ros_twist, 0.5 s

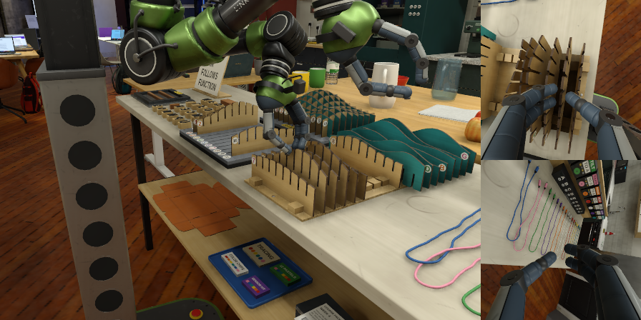R 336 -489 286, 57 -58 -59, 41 -42 81, 12, tips 0 -15 145, 12 14 147, -12 14 147. L 289 -247 117, 22 -31 -93, -97 -19 -16, 12, tips 0 15 145, 12 -14 146, -12 -14 146. Base. Camera -100 -905 381, 35 86 -36, 92 -38 -1

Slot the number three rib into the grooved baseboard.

right_twist: {linear: {x: 0.000, y: 0.000, z: 0.000}, angular: {x: 0.00, y: 0.00, z: 0.00}}
right_gripper: {position: 0.013}
right_thumb: {thumb_x: 0.000, thumb_y: 0.000, thumb_z: 0.000}
right_index: {index_x: 0.000, index_y: 0.000, index_z: 0.000}
right_middle: {middle_x: 0.000, middle_y: 0.000, middle_z: 0.000}
left_twist: {linear: {x: -0.001, y: 0.001, z: -0.004}, angular: {x: 0.00, y: 0.00, z: 0.00}}
left_gripper: {position: 0.000}
left_thumb: {thumb_x: 0.000, thumb_y: -0.010, thumb_z: 0.002}
left_index: {index_x: 0.000, index_y: 0.017, index_z: 0.000}
left_middle: {middle_x: 0.000, middle_y: 0.013, middle_z: 0.000}
cmd_vel: {linear: {x: 0.000, y: 0.000}, angular: {z: 0.000}}
